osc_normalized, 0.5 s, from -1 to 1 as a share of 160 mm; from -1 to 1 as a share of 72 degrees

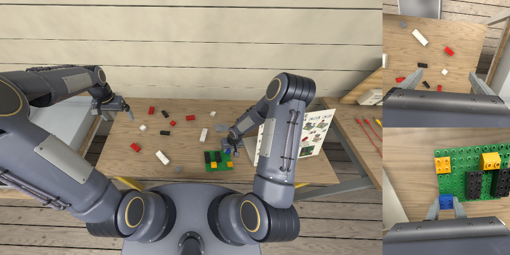R 413 -212 32, 0 1 -100, -9 100 1, 30. L 437 344 307, 0 0 -100, 0 100 0, 110. Base. Camera 44 2 834, 55 1 -83, 2 -100 0

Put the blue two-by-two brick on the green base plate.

[-0.001, 0.005, -0.043, -0.002, 0.002, 0.000, 1.00, -0.003, 0.001, 0.001, 0.000, 0.000, 0.000, -1.00, 0.000, 0.000, 0.000]
